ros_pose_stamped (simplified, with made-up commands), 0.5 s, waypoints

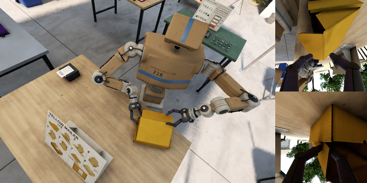R 416 -125 96, 82 40 -42, -44 90 0, 0, tips 0 -3 144, 0 9 147. L 382 56 197, 8 -66 -75, 99 -2 13, 46, tips 0 32 146, 0 -31 147. Base. Camera 711 -207 952, -54 3 -84, -16 98 15
right_pose: {position: {x: 0.4160, y: -0.1251, z: 0.0958}, orientation: {x: -0.192, y: 0.820, z: 0.121, w: 0.526}}
right_gripper: {position: 0.0000}
right_thumb: {thumb_x: 0.0000, thumb_y: -0.0033, thumb_z: 0.1438}
right_index: {index_x: 0.0000, index_y: 0.0091, index_z: 0.1472}
left_pose: {position: {x: 0.3819, y: 0.0559, z: 0.1972}, orientation: {x: 0.682, y: 0.638, z: -0.209, w: 0.289}}
left_gripper: {position: 0.0462}
left_thumb: {thumb_x: 0.0000, thumb_y: 0.0318, thumb_z: 0.1457}
left_index: {index_x: 0.0000, index_y: -0.0310, index_z: 0.1466}
base: {forward: 0.0000, left: 0.0000, turn_left: 0.000}

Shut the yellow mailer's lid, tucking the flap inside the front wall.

right_pose: {position: {x: 0.4158, y: -0.1251, z: 0.0950}, orientation: {x: -0.193, y: 0.821, z: 0.122, w: 0.524}}
right_thumb: {thumb_x: 0.0000, thumb_y: 0.0127, thumb_z: 0.1358}
right_index: {index_x: 0.0000, index_y: -0.0309, index_z: 0.1162}
left_pose: {position: {x: 0.3790, y: 0.0214, z: 0.1699}, orientation: {x: 0.686, y: 0.628, z: -0.188, w: 0.315}}
left_gripper: {position: 0.0463}
left_thumb: {thumb_x: 0.0000, thumb_y: 0.0322, thumb_z: 0.1457}
left_index: {index_x: 0.0000, index_y: -0.0316, index_z: 0.1467}
base: {forward: 0.0001, left: 0.0000, turn_left: 0.000}
